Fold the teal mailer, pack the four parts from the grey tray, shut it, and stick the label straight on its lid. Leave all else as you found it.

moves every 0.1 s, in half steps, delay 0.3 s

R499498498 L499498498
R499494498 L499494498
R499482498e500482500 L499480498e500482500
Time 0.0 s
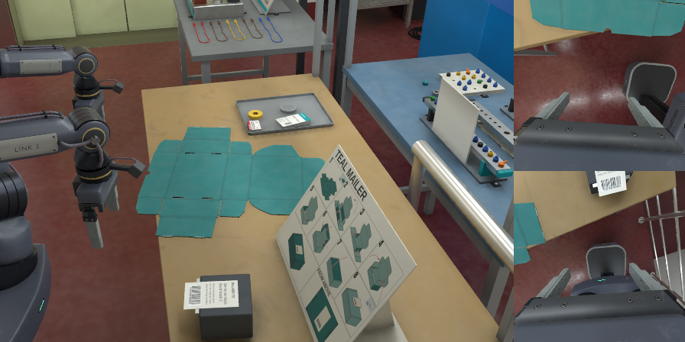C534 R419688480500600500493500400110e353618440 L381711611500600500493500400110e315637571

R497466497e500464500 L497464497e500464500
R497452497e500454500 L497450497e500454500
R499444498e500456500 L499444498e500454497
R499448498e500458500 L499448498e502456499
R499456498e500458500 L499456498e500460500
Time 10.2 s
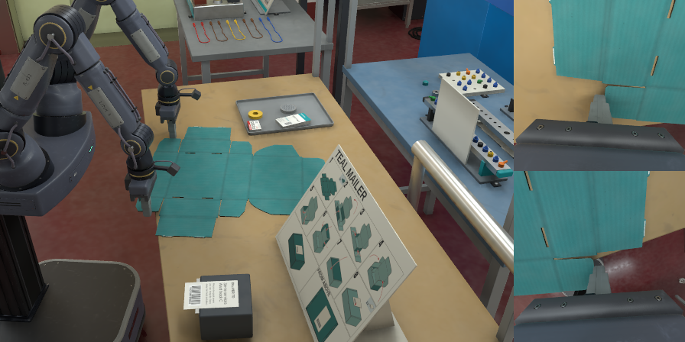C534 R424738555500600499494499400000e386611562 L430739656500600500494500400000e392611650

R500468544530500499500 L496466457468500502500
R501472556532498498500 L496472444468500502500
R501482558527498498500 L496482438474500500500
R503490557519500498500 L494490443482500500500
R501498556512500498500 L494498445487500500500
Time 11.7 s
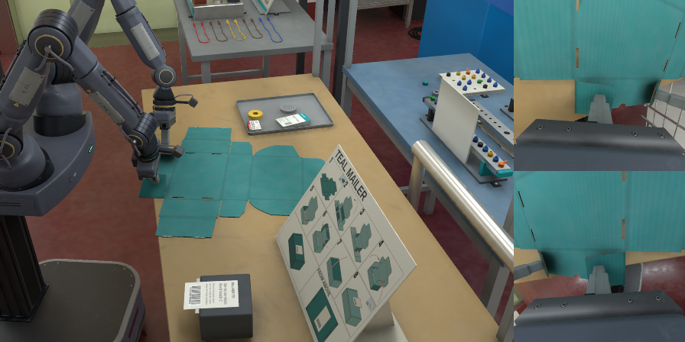C534 R426736588502594535494535407000e389614554 L428736623498593464495464407000e396612658

hold
hold
R500468490498500501500 L502466512502500499500
R501432476496500501500 L505432525504500499500
R501410466494500499500 L505412535504500499500
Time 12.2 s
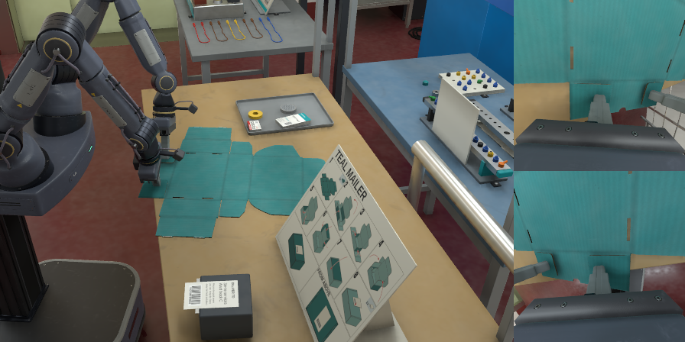C534 R426738589502593535495536407000e390614555 L428738622498593464495464407000e397613657

R504416463494500499500 L509416536506500501500
R524434444490500500500 L530434553510500500500e462478500
R546458424486500501500 L554458569514500499500
R563480407484500503500 L574480584517500499500
R567496399483500501500 L579496593518500500500
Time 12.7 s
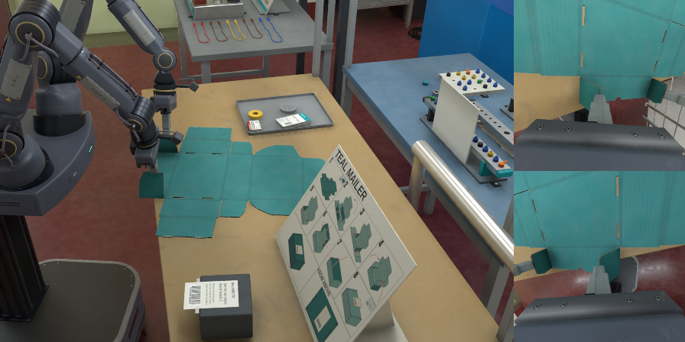C534 R428719580502595530494530405000e376605554 L431719632499595469495469405000e382604660

R561508391482500500500 L575510601518500500500
R550516387480500501500 L564516607520500499500
R539524380478500502500 L552524615522500498500
R530530382477500501500 L541528614522500498500
R519534400482500500500e538534492 L531536598519500498500e542536504
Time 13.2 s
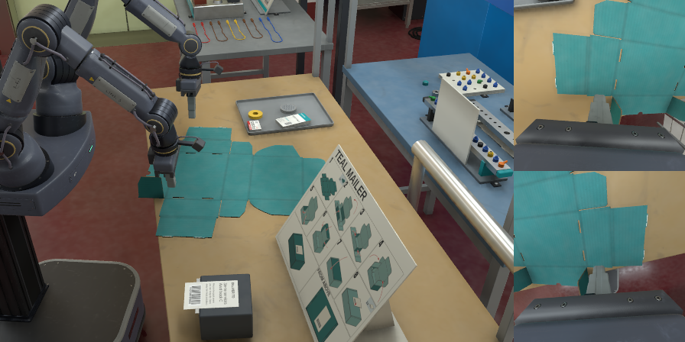C534 R444719553501599515494515401000e384610552 L450719656498599484495484401000e392609660

R513542417484500500500 L523542582516500497500e542538501
R508550452 L512550547
R503550482496500498500 L504550517
R500532497 L500534503502500499500
R498510501
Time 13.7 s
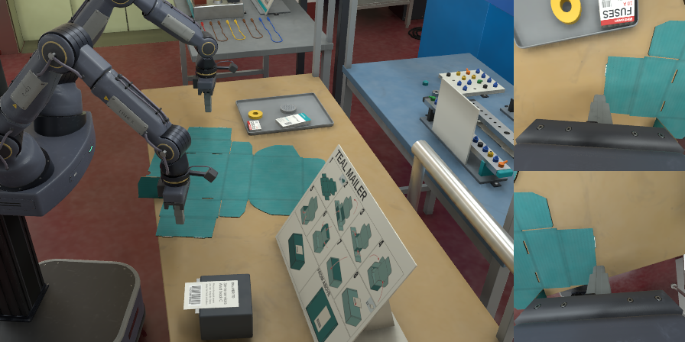C534 R450729529499600501494501400000e394619549 L459729679499600499494499400000e403618662

hold
L497498500
hold
hold
L497500500
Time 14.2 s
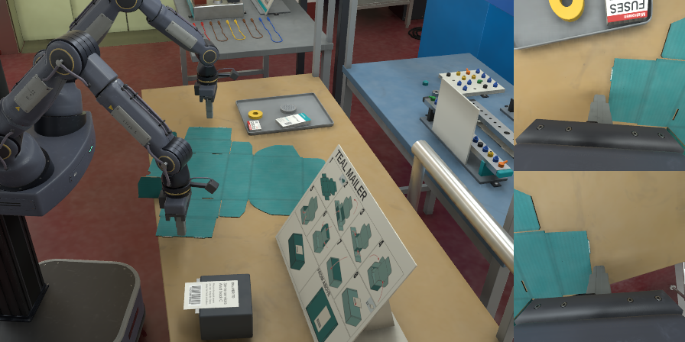C534 R450733528500600500494500400000e396621549 L459734680500600499494499400000e405621662

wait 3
R497516503 L499516496
R498534504 L501534492
R498540507 L502538490
R499530508 L501528489
R497516515 L497514484502500499500
R498502517 L496502483
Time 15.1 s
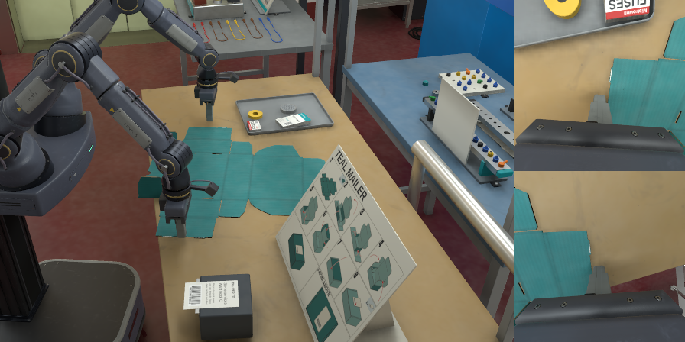C534 R450737529500600500494500400000e398623549 L459737679500600500494500400000e407623661

R498486517 L497486484
R499470514501500502500 L498470488497500500500
R500458518506500501500 L497458484493502501500
R501456523513500500500 L497456477487502500500
R500458528520500499500 L497460471480500501500
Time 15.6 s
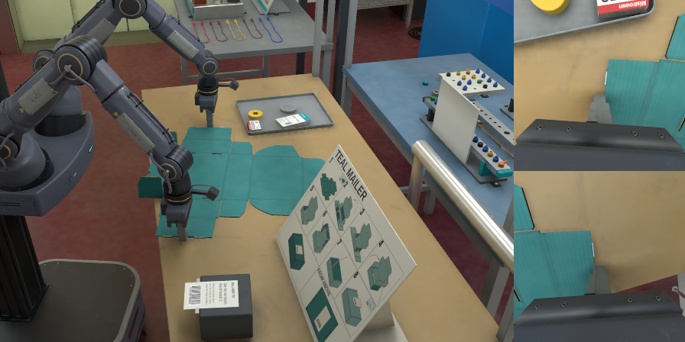C534 R450739531500600499494499400000e398623551 L459739676500600501494501400000e407623659

R501460533527500498500 L498462466473500502500
R502466547532500498500 L496466451468500502500
R502472560532500498500 L495470437466500502500
R503482573527498498500 L495482427471502503500e496498511
R503494567520498499500 L494496435480500501500e502502496
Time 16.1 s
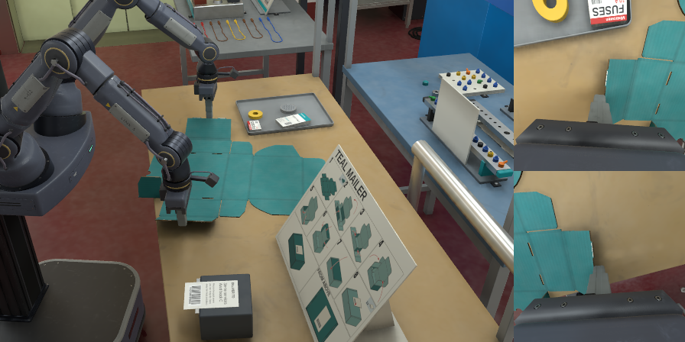C534 R450729535501599510493510401000e393619546 L459730673500599490494490401000e403618664

R502504563513500500500 L493504438
R501512558 L493512441
R500522554497500500500 L494522445503500500500
R500528551494500499500 L495526450506500501500
R500530551493500501500 L494528451506500501500
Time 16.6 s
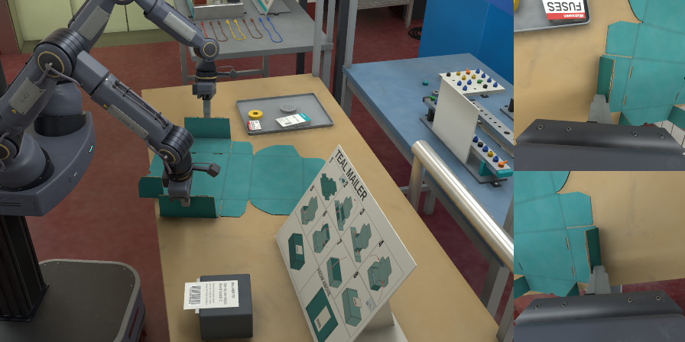C534 R451726550501595530494530405000e392619544 L458726657498595470494470405000e401617666

R501530548 L495530453504500499500
R499534534 L495534465
R498536520e522520518 L496536480
R498524507e514514511 L498526491
Re507508505 L499510498
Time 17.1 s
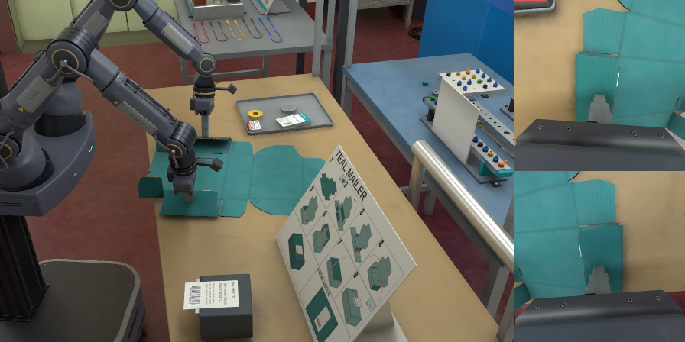C534 R452734565501597526494526404000e397622552 L457734643498597474494474404000e404620657

R498502501500500500500
R498500501
hold
hold
R501466494497500500500 L501466507503500500500
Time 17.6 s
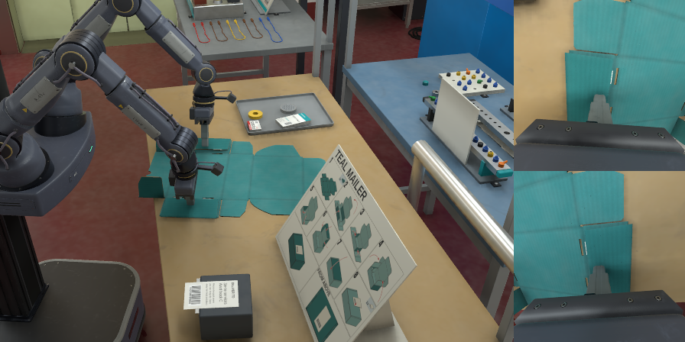C534 R452738566501597526494526404000e399623554 L457738641499597474494474404000e406622656

R501432486496500501500 L504434515504500499500
R502414480494500499500 L505414519506500498500
R506420479494500499500 L506420521506500501500
R528432472490500500500 L530430524510500500500
R556446464486500501500 L561446530514500499500
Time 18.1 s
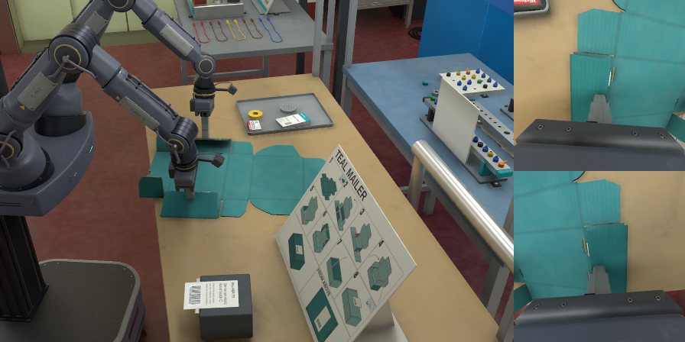C534 R453729564501597524494524403000e395620555 L458729643499597476494476403000e403619656

R581472457483500501500 L586472533517500499500e541542471
R593492455481500502500 L597494534518500500500
R588512456481500502500 L594512529520500499500
R572528465484500500500 L576526526517500499500
R539544478489500499500 L542544517512500498500
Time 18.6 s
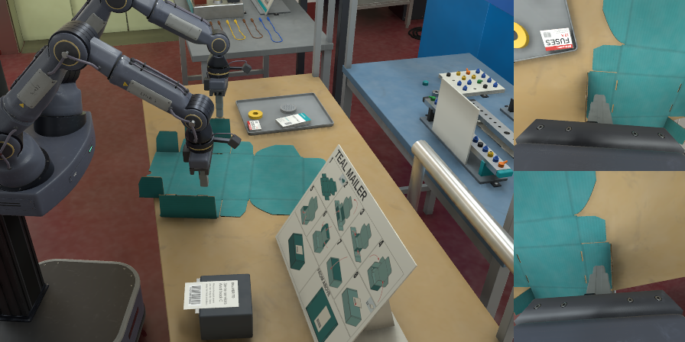C534 R466716556500599512494512401000e395619557 L472716650499599488494488401000e402618654

R514558489493500498500 L514558511506500498500
R501564494496500498500 L499564506503500497500
R496562495496500498500 L498560504503500497500
R497538497 L498538501
R497512500
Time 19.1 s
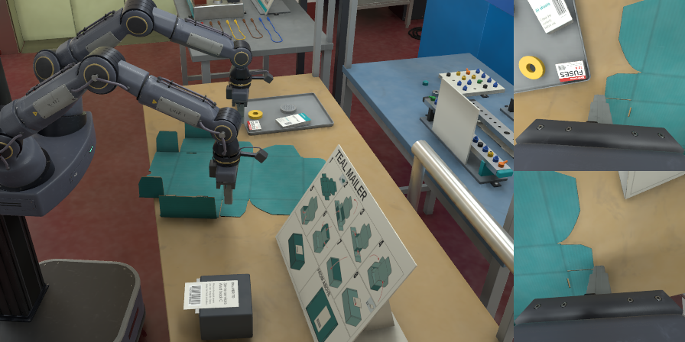C534 R479728549499600501494501400000e409637559 L486728655499600499494499400000e415636650

hold
hold
hold
hold
R500516503 L499516498
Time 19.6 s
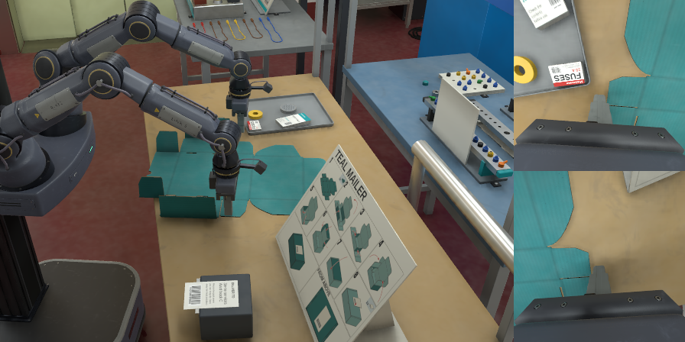C534 R479734548500600500494500400000e410638560 L486733655500600500494500400000e416638649

R502532506500498500500 L497534497
R504538507 L498540494
R503532510 L498532491
R500516513 L500516487
R500502516 L497502484
R500488516 L496488483
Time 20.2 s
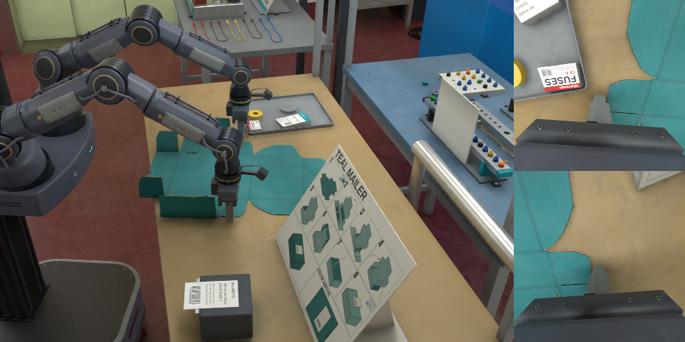C534 R480740550500600500495500400000e412642560 L486740655500600500494500400000e418641649

R500472510 L497472487
R499458514504500499500 L497458484494500499500
R498456520512500498500 L496458480488502502500
R499458527520500499500 L494460474480502501500
R499462534527498498500 L495464465473500502500
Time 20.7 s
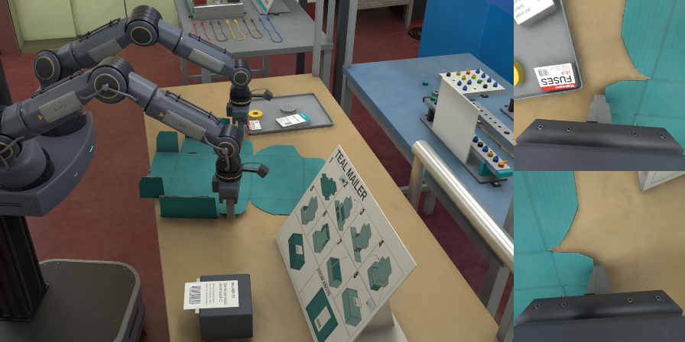C534 R480737552500600500494500400000e411641561 L486736652500600500494500400000e417640648

R501468546530498499500 L493468454468500502500e498490523
R501474558532500498500 L493474441468500502500
R501486564527500498500 L494486435474500503500
R500490557520500499500 L494492443481500502500
R500498557513500500500 L494498445487500500500
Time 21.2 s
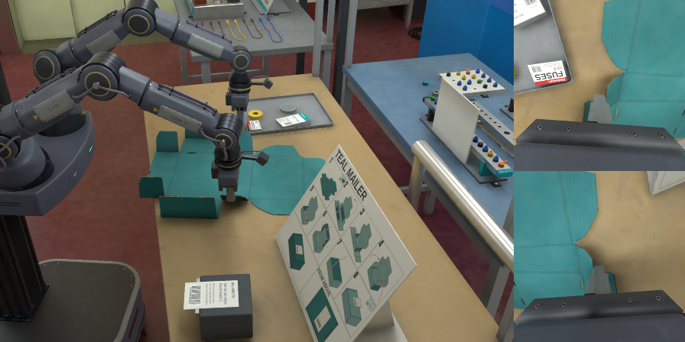C534 R481728559501598519495519402000e409637556 L485728645499598481494481402000e415635653

R500506554507500499500e508510522 L494504445492500499500
R500514551506500501500e509514524 L492514449494500499500
R501520548506500501500e511518520 L494522451494500499500
R501528543504500499500 L496528457496500501500
R500534538504500499500 L495532463496500501500
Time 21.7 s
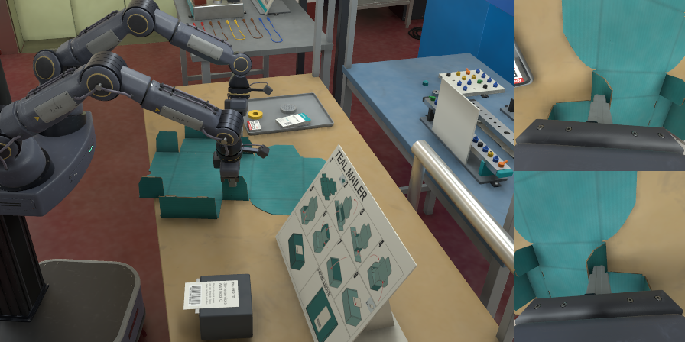C534 R481727574501595531495531405000e409638557 L485727630498595468494468405000e415636652

R499540534504500499500 L496538467
R499538527 L497538474497500500500
R497524515 L497524484
hold
L497504497
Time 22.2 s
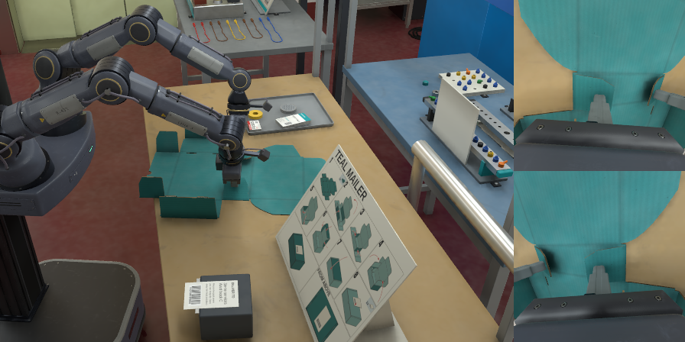C534 R482737585502594535494535407000e412644562 L484737619498594465495465406000e418642648

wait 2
R495470491498500501500 L496472508500500500500
R491436479496500501500 L494442521503500500500
R489412468494500499500 L494420531506500498500
R486414473496496498500 L490422532506502498510
R479432494495476494500 L478430531506512498508
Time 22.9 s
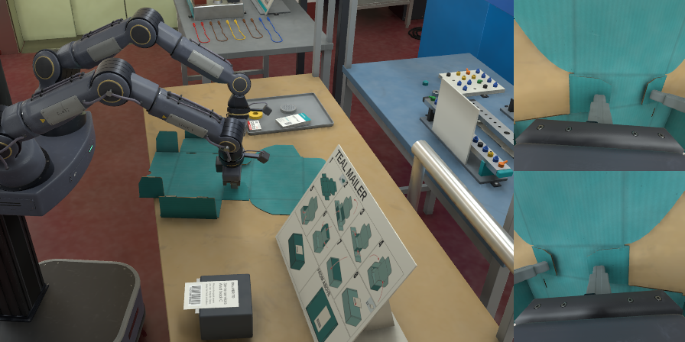C534 R482734584501594534494534406000e411640561 L484735620498594465495465406000e417639649

R470456520494454487500 L462442526507526496518
R460480540495438484500 L441466522509544492500
R460494548496434483500 L426488517510556490531e462456500
R460502556496432480500 L418498513510564490500
R460504556496432480500 L416496511511564491524
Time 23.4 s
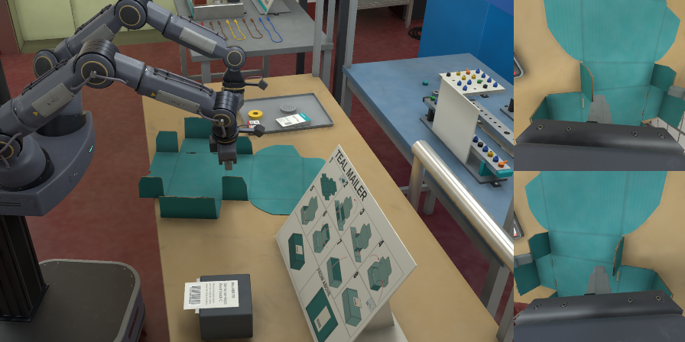C534 R477718582501595530512530405000e405630560 L479718627497595470485470406000e410628651

R459502557496430480500 L416496514511564491500
R459504554496432483500e488486517 L419498515510564490513
R460504556498432481500 L418498513510564490500
R460504556498432481500 L420498513511562491512
R459510554496434480500 L420498513511564491500
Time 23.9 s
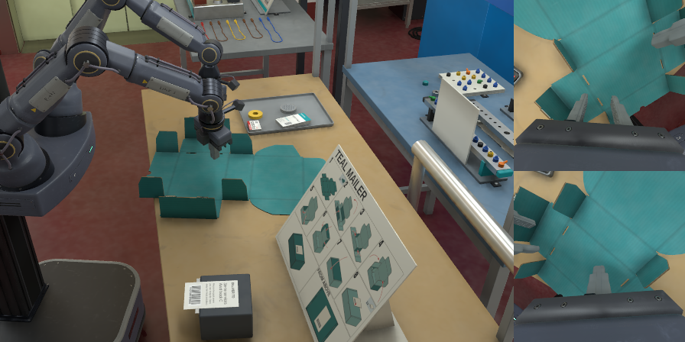C534 R467718596500596527569520431000e400624563 L459717631493598482435482426042e398615653

R456518554496438483500 L419498512510564490512
R461532544497456487500 L419500512510564490500
R468542531499476493500 L425506512510560490500
R474550521500490497500 L448526509508542494500
R479546515 L473542504503520497500
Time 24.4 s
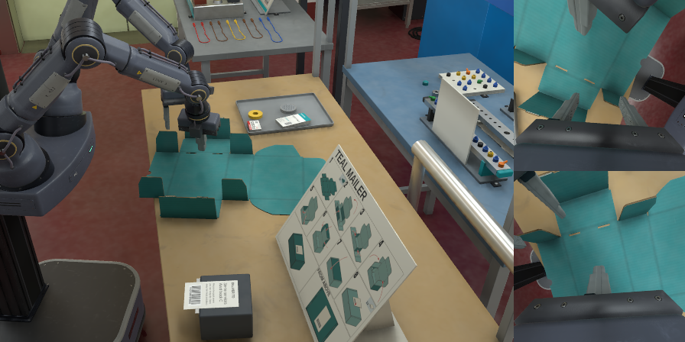C534 R456722611501597524599502488000e397621567 L436716635497600495402496480080e383604660

R488530507 L490534500501508502500
R494510502 L497512500500502500503
hold
hold
R499498498
